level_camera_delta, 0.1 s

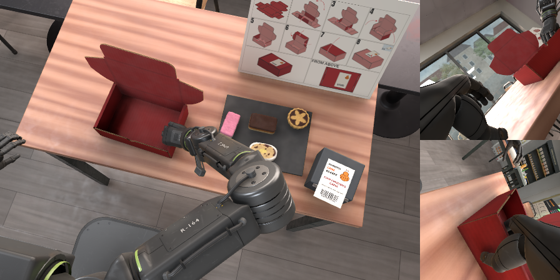R -106 980 310, 3 94 34, -98 -4 18, 5, tips 13 34 103, 18 52 105, 3 51 105, -11 50 102, -23 49 92. L -546 942 269, 41 70 59, -48 71 -52, 48, tips 13 -9 104, 17 -69 106, 3 -70 105, -10 -70 102, -23 -72 92. Base. Camera 1812, -1 95 30, 100 1 0

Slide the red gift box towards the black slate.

R542500504500498499495t500508497i500494498m500497499r501499499l500499500 L499501499500499500499t500499500m500501500r500500500l500501500
